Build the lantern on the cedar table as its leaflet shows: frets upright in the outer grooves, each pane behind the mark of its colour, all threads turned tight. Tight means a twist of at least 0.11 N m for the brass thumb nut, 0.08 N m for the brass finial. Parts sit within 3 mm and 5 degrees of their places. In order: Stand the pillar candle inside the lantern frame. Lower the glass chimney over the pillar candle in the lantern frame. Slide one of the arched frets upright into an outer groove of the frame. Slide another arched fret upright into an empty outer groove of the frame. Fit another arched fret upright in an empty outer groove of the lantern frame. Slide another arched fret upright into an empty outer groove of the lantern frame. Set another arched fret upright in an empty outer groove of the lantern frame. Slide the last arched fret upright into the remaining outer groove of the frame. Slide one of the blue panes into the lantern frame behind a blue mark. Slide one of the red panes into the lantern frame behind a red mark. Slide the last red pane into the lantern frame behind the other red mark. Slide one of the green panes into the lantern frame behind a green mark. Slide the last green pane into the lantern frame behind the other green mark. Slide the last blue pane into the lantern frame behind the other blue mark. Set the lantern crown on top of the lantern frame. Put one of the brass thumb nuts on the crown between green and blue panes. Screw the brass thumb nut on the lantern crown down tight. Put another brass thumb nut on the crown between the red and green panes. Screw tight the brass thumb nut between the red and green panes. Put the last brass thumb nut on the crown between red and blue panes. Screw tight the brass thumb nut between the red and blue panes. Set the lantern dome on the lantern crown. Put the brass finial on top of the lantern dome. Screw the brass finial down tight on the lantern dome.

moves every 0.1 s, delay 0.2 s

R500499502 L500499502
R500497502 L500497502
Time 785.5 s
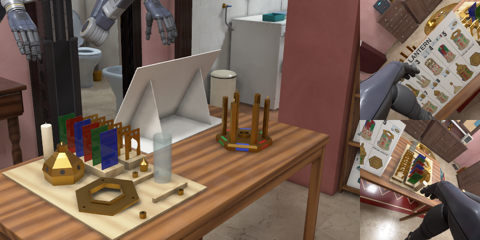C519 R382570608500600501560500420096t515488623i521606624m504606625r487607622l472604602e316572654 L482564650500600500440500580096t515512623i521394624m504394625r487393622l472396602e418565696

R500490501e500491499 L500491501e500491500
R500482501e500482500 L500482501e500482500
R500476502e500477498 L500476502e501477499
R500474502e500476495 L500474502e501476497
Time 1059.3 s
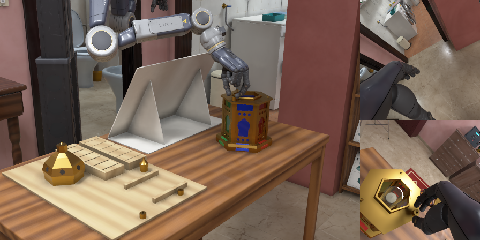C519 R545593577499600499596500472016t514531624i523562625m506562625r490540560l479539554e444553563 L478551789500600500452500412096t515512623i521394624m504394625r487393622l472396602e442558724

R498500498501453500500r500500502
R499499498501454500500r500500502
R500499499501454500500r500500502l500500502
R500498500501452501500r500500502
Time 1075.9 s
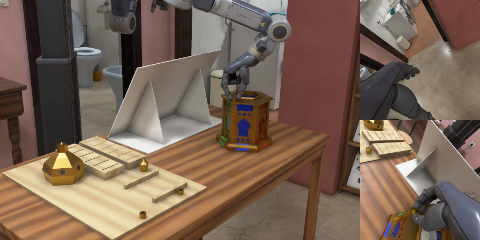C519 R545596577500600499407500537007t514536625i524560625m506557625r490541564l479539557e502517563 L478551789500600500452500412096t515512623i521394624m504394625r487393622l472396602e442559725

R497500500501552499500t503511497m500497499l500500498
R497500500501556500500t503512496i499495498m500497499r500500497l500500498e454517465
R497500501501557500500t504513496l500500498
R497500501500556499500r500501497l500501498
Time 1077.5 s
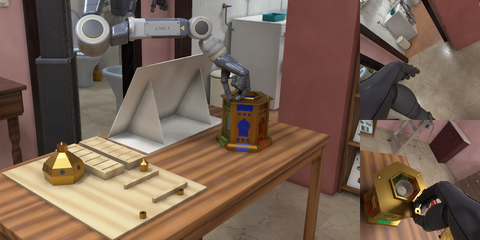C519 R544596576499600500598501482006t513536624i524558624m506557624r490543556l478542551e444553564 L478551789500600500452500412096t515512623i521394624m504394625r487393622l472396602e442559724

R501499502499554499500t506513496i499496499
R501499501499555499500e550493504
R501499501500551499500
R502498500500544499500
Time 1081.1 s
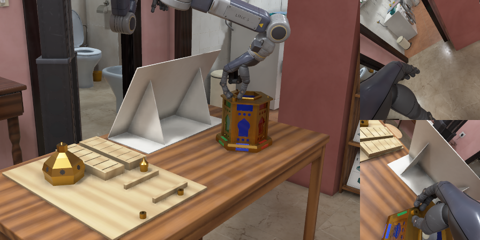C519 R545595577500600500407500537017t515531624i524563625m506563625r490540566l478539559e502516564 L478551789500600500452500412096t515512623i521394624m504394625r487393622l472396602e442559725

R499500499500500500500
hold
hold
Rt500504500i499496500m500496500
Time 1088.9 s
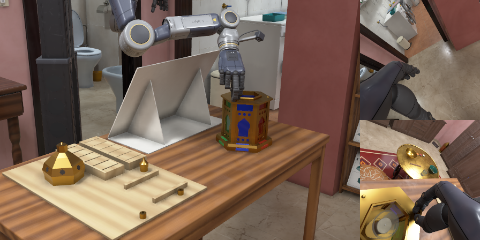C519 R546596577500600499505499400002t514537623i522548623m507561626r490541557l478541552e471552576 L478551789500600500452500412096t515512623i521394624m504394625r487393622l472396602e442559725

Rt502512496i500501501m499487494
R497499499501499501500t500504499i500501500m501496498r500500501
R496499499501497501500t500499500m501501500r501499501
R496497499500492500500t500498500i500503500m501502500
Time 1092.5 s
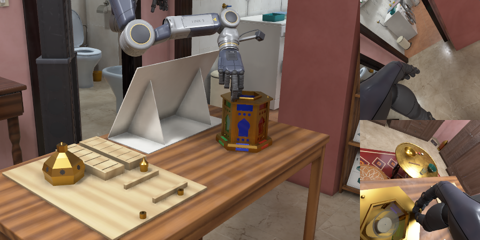C519 R545596578500600500505500400001t511539623i523547622m507563627r490542557l478541551e471552576 L478551790500600500452500412096t515512623i521394624m504394625r487393622l472396602e442559724

Rt500497500i501504501m501503500
Rt500496500i501506501m501504500
Rt503493501i503514503m499503499r500499502l501499503
Rt504494501i501519504m498500499r500501505
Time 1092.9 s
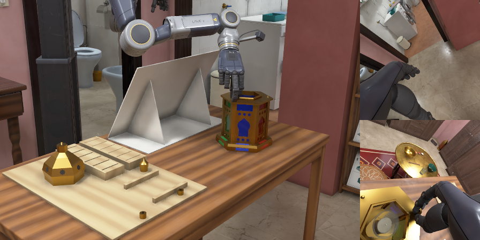C519 R545596578500600500505500400006t510536623i523547621m509566627r490541557l478540552e471552576 L478551789500600500452500412096t515512623i521394624m504394625r487393622l472396602e442559724

Ri501522505m498497499r500500505
Ri501522505m499497499r500500503l500500505
Rt501500500i500520504m499497499r500500502
R499500498500500500500i500501500r500500502
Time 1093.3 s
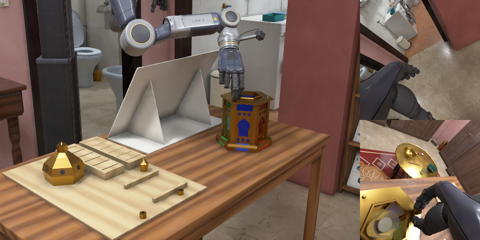C519 R545596577500600500504500400021t514530624i524568625m507565626r490541562l479539556e471552576 L478551790500600500452500412096t515512623i521394624m504394625r487393622l472396602e442559724

R500498499i500493500
R500491500i500490499r500500502l501500501e504497495
R499484501r500500502
R499481500
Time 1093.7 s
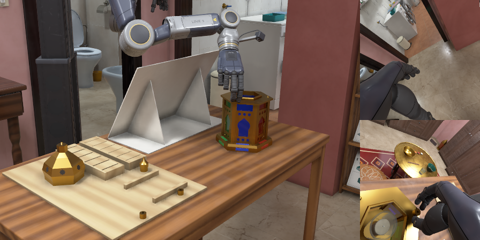C519 R545594577500600500504500400020t514530624i524566626m506564625r490541564l478539559e471552575 L478551789500600500452500412096t515512623i521394624m504394625r487393622l472396602e442559724

R499483499
R499490499r500500501
hold
hold
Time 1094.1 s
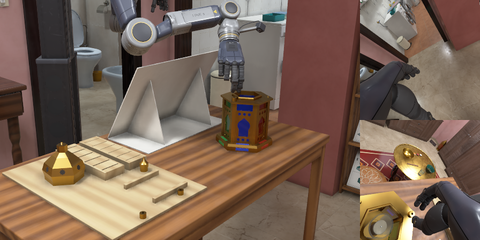C519 R545588577500600500504500400019t514530624i524564625m506564625r490541565l479539560e473551574 L478551789500600500452500412096t515512623i521394624m504394625r487393622l472396602e442559725

hold
Rt501499500
hold
R499500499
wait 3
Re503495491
Re507490483
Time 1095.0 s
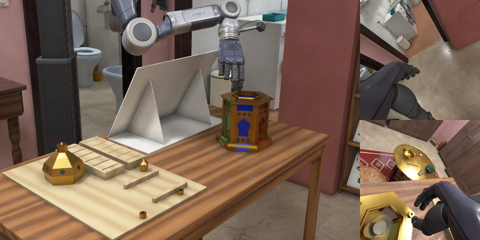C519 R545588577500600500504500400020t515529624i524564625m506564625r490540566l479539560e473551574 L478551789500600500452500412096t515512623i521394624m504394625r487393622l472396602e442559725

Re508487481
Re509486481
Re509484482
Re509485484
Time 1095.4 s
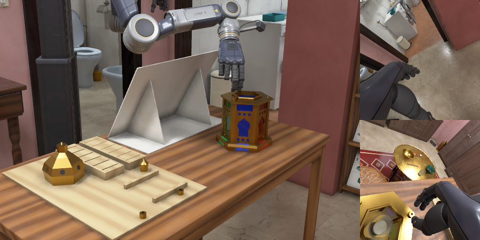C519 R545588577500600499504499400020t515529624i524564625m506564625r490540566l479539560e476546567 L478551789500600500452500412096t515512623i521394624m504394625r487393622l472396602e442559725

hold
hold
hold
R493499490500501500500
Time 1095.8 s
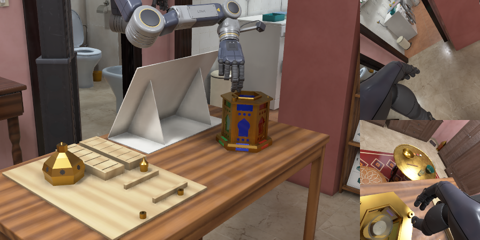C519 R545588577500600499504499400020t515529624i524564625m506564625r490540566l479539560e478542563 L478551789500600500452500412096t515512623i521394624m504394625r487393622l472396602e442559724

R487500477
R479508461500502500500e470505484
R473517450500503500500e460506483
R470522444500504500500e456507486
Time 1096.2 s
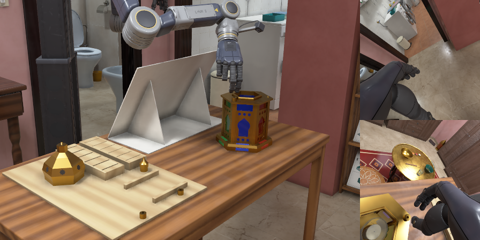C519 R542588570500600499503499400020t515529624i524564625m506564625r490540566l479539560e470544559 L478551789500600500452500412096t515512623i521394624m504394625r487393622l472396602e442559724

R470523444500505500500e458506490
R470523445500506500500e463504493
R471523445500507500500e468501495
R471523445500509500500e474500497
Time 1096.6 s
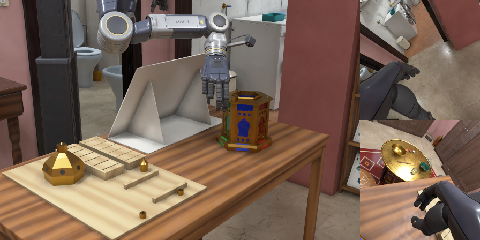C519 R529598546500600500496500400020t515529624i524564625m506564625r490540566l479539560e452546554 L478551789500600500452500412096t515512623i521394624m504394625r487393622l472396602e442559725

R470524445499510500500e480499497
R470524445499511500500e486498497
R471524445499513500500e493497496
R471524447500513500500e499496494
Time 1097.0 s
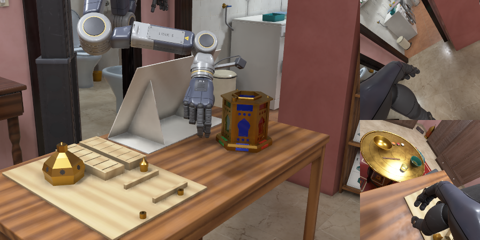C519 R517609522500600500483500401020t515529624i524564625m506564625r490540566l479539560e443546553 L478551789500600500452500412096t515512623i521394624m504394625r487393622l472396602e442559725

R473524451500512499500e504495493
R482524466499509499500
R491523484499505500500
R497513495
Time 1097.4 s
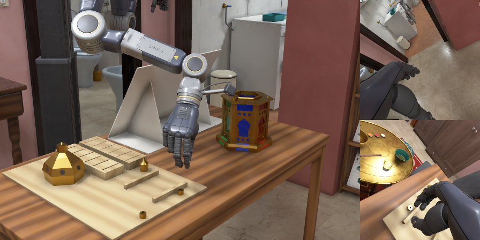C519 R505620500500600500465500406020t515529624i524564625m506564625r490541566l479539560e444544550 L478551789500600500452500412096t515512623i521394624m504394625r487393622l472396602e442559725

R499503500
R499499501
hold
hold
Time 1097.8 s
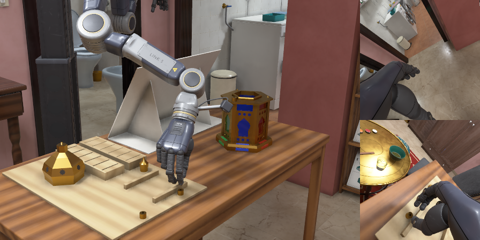C519 R504625498500600500463500407020t515529624i524564625m506564625r490541566l479539560e446544551 L478551789500600500452500412096t515512623i521394624m504394625r487393622l472396602e442559725

hold
R500500501
R501500501
hold
hold
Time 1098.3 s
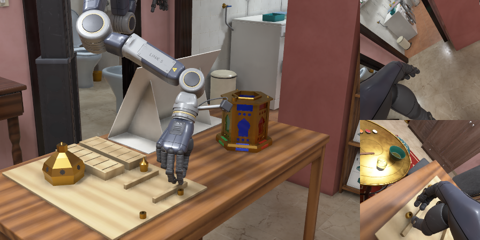C519 R504625498500600500463499407020t515529624i524564625m506564625r490541566l479539560e446544551 L478551789500600500452500412096t515512623i521394624m504394625r487393622l472396602e442559725

hold
R499508500
R499517500501500499500
R499520500
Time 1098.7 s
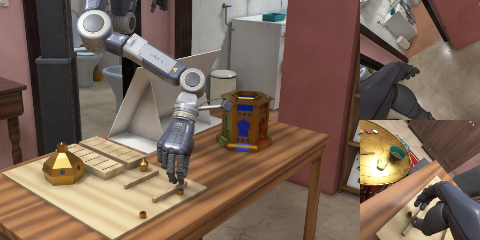C519 R504627498500600500463499407020t515529624i524564625m506564625r490541566l479539560e447544551 L478551789500600500452500412096t515512623i521394624m504394625r487393622l472396602e442559725

R499517500
R499509501
hold
Rt499500501
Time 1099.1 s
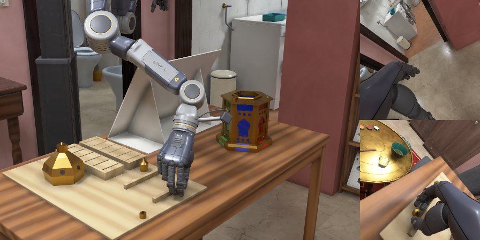C519 R504634498500600500463501407019t516530624i524564625m506564625r490541566l479539560e451545552 L478551789500600500452500412096t515512623i521394624m504394625r487393622l472396602e442559725

hold
Rt498500501
R499500500
Rt498506500i500495500m500495500
Rt499507499
Rt499507499i500495500m500495500
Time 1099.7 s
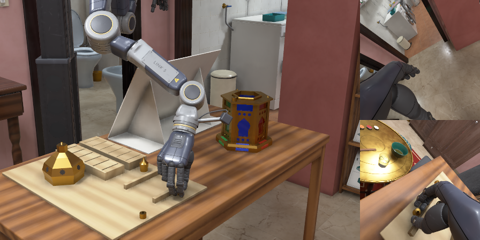C519 R504634498500600500463501407018t516530625i524564625m506564625r490541566l479539560e451545552 L478551789500600500452500412096t515512623i521394624m504394625r487393622l472396602e442559725

Rt500502500i500495500m500495500
Rt500500499i500495500m500500499
Rt500505498i499498499m500498498
Rt501514495i499496498m500495497r500500498l500500498
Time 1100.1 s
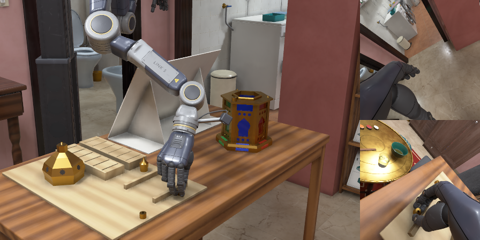C519 R504634498500600500463501407009t515535625i524558626m506559626r490541566l479539560e451545552 L478551789500600500452500412096t515512623i521394624m504394625r487393622l472396602e442559725

Rt502516495i499496498m500493498r500500497
R499494501i499494498l501500497
R499483500t502513496m500493497r500500497
R500468501500499500500r500500497l501500497e483496494
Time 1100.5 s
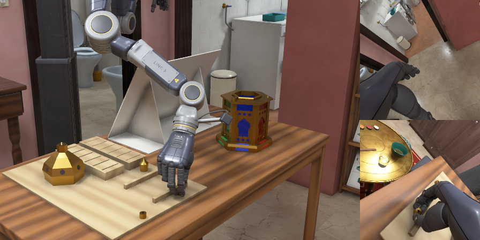C519 R504634498500600500463501407006t515537624i524558625m506559625r490540564l479539558e450545552 L478551789500600500452500412096t515512623i521394624m504394625r487393622l472396602e442559725

R502452503500497500500i498493497m499492496e478494491
R511449511500489500500t502514495i498492497r499500497l500500498e479495493
R523457523500479500500t502517494m499492496r499500497l500500498e485496495
R533467532500471501500t502518493i498491497m500491496l500500498e491496496
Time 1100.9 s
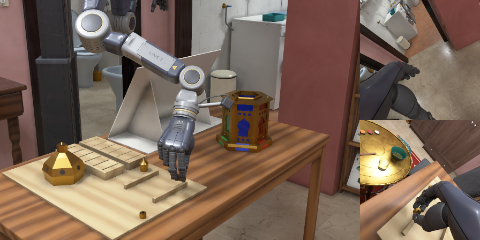C519 R506618499501600500466500406006t515537624i524558625m506559625r491540561l479539555e442543549 L478551789500600500452500412096t515512623i521394624m504394625r487393622l472396602e442559725

R537474534500468501500r500501498l500501498e496494494
R537476534500468500500r500501498e499492492
R536476534500468499500e501490490
R535477534501468499500i498490496r500501499l500501499e505488488
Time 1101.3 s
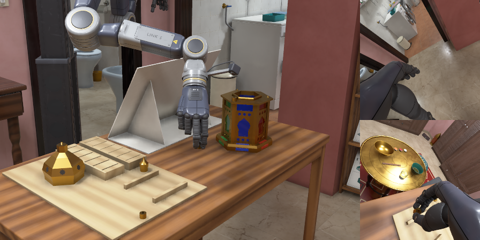C519 R520604512500600500509500400006t515538624i524558625m506559625r490540558l479540553e440541547 L478551789500600500452500412096t515512623i521394624m504394625r487393622l472396602e442559725

R536477534501468500500e509486486
R535477534500468500500e513485486
R533479534500468500500r500501499l500501499e514483487
R531481533500468499500e514482487
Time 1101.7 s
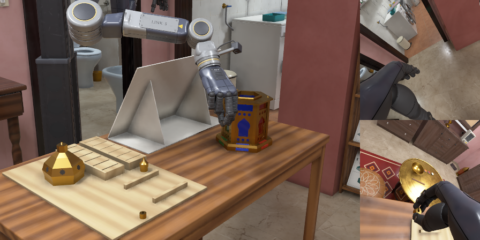C519 R536594527500600500554500416006t515538624i523558625m506559625r490541557l478541551e443535541 L478551789500600500452500412096t515512623i521394624m504394625r487393622l472396602e442559725

R528484533501468499500e515482488
R525486533501468500500e516482489
R522488533500469499500e518480490
R520491532500469499500e519480491
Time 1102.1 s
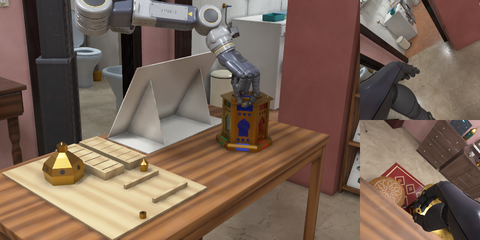C519 R549587542500600500587500451006t515538624i523558625m506559625r490542556l478542551e450527536 L478551789500600500452500412096t515512623i521394624m504394625r487393622l472396602e442559724

R519492532501468500500
R518493533501468500500
R516495533500468499500
R514496532500468499500
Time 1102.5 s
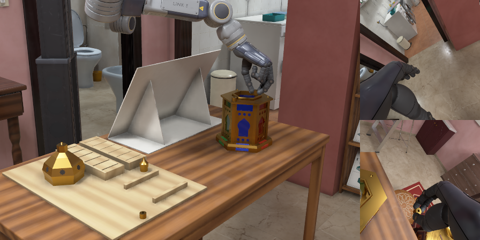C519 R559583556500600500600500497006t515538624i523558625m506559625r490542556l478542551e460518533 L478551789500600500452500412096t515512623i521394624m504394625r487393622l472396602e442559725

R514496532500468500500
R514497533500468500500
R513498534501468500500
R512505533501468500500
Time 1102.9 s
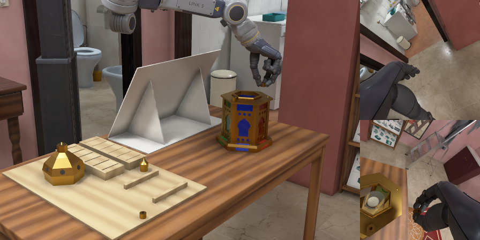C519 R566581570500600500590500544006t515538624i523558625m506559625r490542556l478542551e472517536 L478551789500600500452500412096t515512623i521394624m504394625r487393622l472396602e442559725

R512515531500470499500e535507526
R509523524500477499500
R505526513500487499500
R500521504
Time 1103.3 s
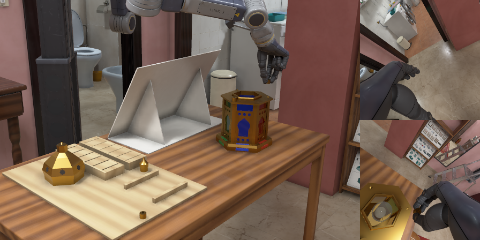C519 R571586584500600500561500579006t515538624i523558625m506559625r490542556l478542551e485520546 L478551789500600500452500412096t515512623i521394624m504394625r487393622l472396602e442559725

R498510500
hold
hold
hold
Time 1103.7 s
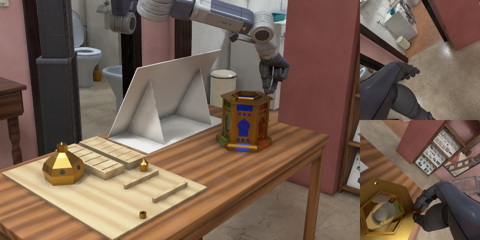C519 R572593586500600501556499583006t515538624i523558625m506559625r490542556l478542551e487523550 L478551789500600500452500412096t515512623i521394624m504394625r487393622l472396602e442559725

hold
R499501499
R498503499499499501500
R498504499
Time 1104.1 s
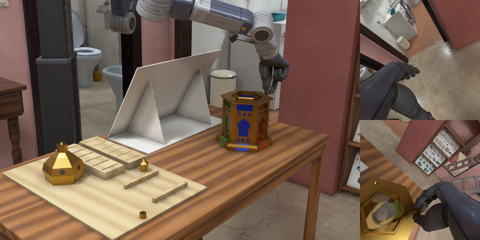C519 R572593586500600500556499583006t515538624i523558625m506559625r490542556l478542551e487523550 L478551789500600500452500412096t515512623i521394624m504394625r487393622l472396602e442559725

R499504500500500500500
Rt501517493r499501500
hold
hold
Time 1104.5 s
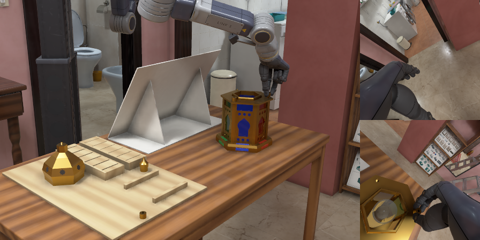C519 R572595586500600500555500583006t515537624i523558625m506559625r490542556l478542551e487524551 L478551789500600500452500412096t515512623i521394624m504394625r487393622l472396602e442559725

hold
hold
R498498500
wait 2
Rt501516494i499493497m500493497
R498498500500502500500t501514495m500494497
R499498501499516500500t501513496i499494498m500494498
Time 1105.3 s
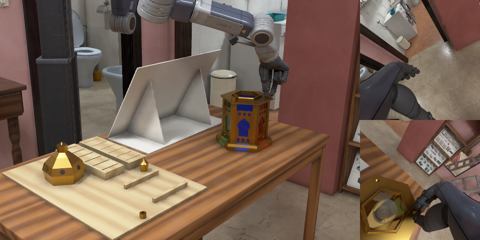C519 R572595586500600500555500583006t515537624i523557625m506559625r490543556l478542551e487524551 L478551789500600500452500412096t515512623i521394624m504394625r487393622l472396602e442559725

R499498502499530500500t501512496i499495498e486495485
R499498501500535499500t501511497m500495498
R499499501501533500500i499496499e490499492
R499499502501532500500t502511497e489513501
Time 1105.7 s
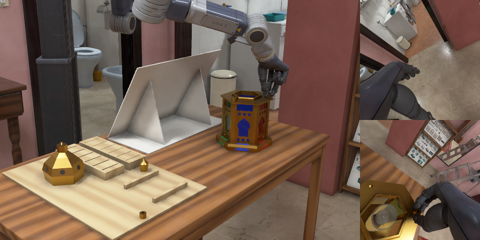C519 R572595586499600499577501563006t514537624i524557625m506559625r489543556l478542551e482522545 L478551789500600500452500412096t515512623i521394624m504394625r487393622l472396602e442559724

R499498502500533500500e490519507
R500498501500534500500
R500499501500536500500
R500498501500538499500
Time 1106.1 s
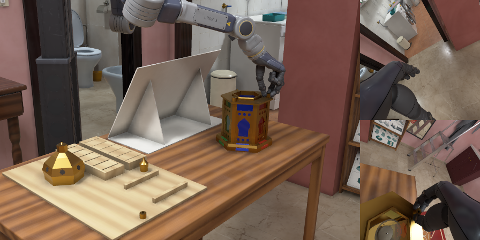C519 R572595586499600500598501520007t513536624i524557625m507560625r489543556l478542551e478528547 L478551789500600500452500412096t515512623i521394624m504394625r487393622l472396602e442559724

R500498501499545499500t504511497e512517526
R500498500499554500500
R500498500500559500500e534505541
R500498500499560500500
